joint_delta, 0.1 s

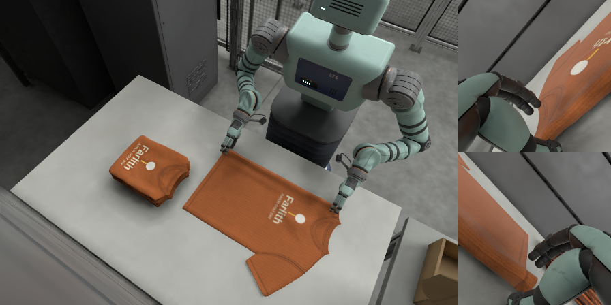R joints -9 24 -22 144 -1 -70 56, 390 -196 29, 50 0 -87, 87 0 50, 45, tips 13 10 105, 17 68 105, 3 68 106. L joints -10 34 -16 144 4 -65 60, 393 237 30, 50 0 -86, -86 0 -50, 45, tips 13 -10 104, 18 -67 105, 3 -68 105. Torso joints 212. Base. Camera 947 128 1028, -46 -27 -85, -52 85 2

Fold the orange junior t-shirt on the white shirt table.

R494486506497501509481499t500500500m500501500 L495486506497504507481499t500500500i500499500 T503 B500500500
